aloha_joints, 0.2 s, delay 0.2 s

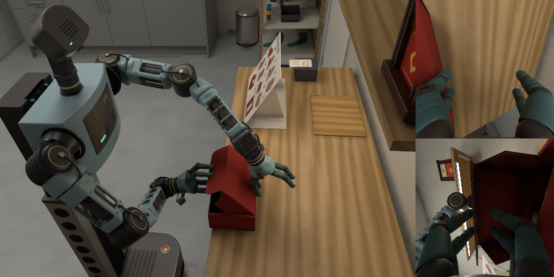R joints 40 12 -107 84 -73 -102 -68, 451 -5 143, 91 -2 41, 41 -1 -91, 26, tips 18 -25 131, 19 17 130, -19 17 130, -19 -25 131. L joints 89 -3 -116 48 81 -53 -120, 661 1 105, 47 -1 -88, 88 -2 47, 108, tips 19 60 131, 19 -63 130, -19 -63 130, -19 60 131. Torso joints 749. Base. Camera 605 -806 1033, -15 74 -66, 99 13 -8
[1.547, -0.045, -2.030, 0.842, 1.419, -0.919, -2.102, 0.96, 0.019, 0.060, 0.131, 0.019, -0.063, 0.130, -0.019, -0.063, 0.130, -0.019, 0.060, 0.131, 0.695, 0.218, -1.869, 1.468, -1.268, -1.785, -1.188, 0.23, 0.018, -0.025, 0.131, 0.019, 0.017, 0.130, -0.019, 0.017, 0.130, -0.019, -0.025, 0.131, 0.749, 0.000, 0.000, 0.000]

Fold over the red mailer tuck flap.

[1.544, -0.047, -2.030, 0.839, 1.420, -0.920, -2.099, 0.96, 0.019, 0.060, 0.131, 0.019, -0.064, 0.130, -0.019, -0.066, 0.129, -0.019, 0.060, 0.131, 0.680, 0.318, -1.755, 1.760, -0.980, -1.662, -1.363, 0.13, 0.019, -0.017, 0.128, 0.019, 0.003, 0.124, -0.019, 0.003, 0.125, -0.019, -0.010, 0.125, 0.749, 0.000, 0.000, 0.000]
